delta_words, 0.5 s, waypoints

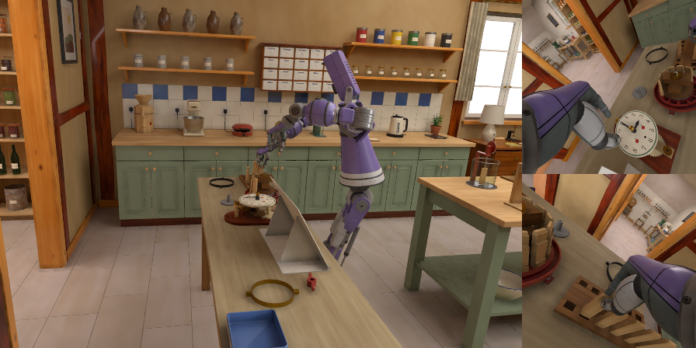R 36 639 2431, -6 100 -1, -97 -6 -24, 0, tips 15 38 124, 16 57 125, 7 44 69, -10 40 61. L 88 405 1872, 0 100 0, 91 0 -41, 21, tips 15 -22 124, 15 -72 125, 6 -43 74, -10 -40 66. Base. Camera 779, 1 27 96, 100 -5 0

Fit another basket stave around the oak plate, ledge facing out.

R left 15 up 76 near 74 ccw 14t501512496i502489496m500500495r500500497 L down 1 away 1 open 1t500500500i500500500m500500500r500500499 B500500500
